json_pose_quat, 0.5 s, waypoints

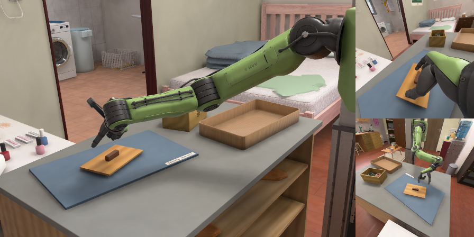R 342 -737 126, 15 -64 -75, -97 -23 0, 47, tips 15 4 124, 15 89 125, 6 43 74, -10 41 66. Base. Camera 1072 161 608, -73 -58 -35, -61 79 -5
{"arm": {"position": [0.342, -0.737, 0.126], "rotation": [0.216, 0.734, -0.582, 0.276], "gripper": 0.047, "thumb": [0.015, 0.004, 0.124], "index": [0.015, 0.089, 0.125], "middle": [0.006, 0.043, 0.074], "ring": [-0.010, 0.041, 0.066]}, "base": [0.000, 0.000, 0.000]}

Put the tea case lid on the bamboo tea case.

{"arm": {"position": [0.286, -0.763, 0.068], "rotation": [0.244, 0.684, -0.634, 0.264], "middle": [0.006, 0.044, 0.074]}}
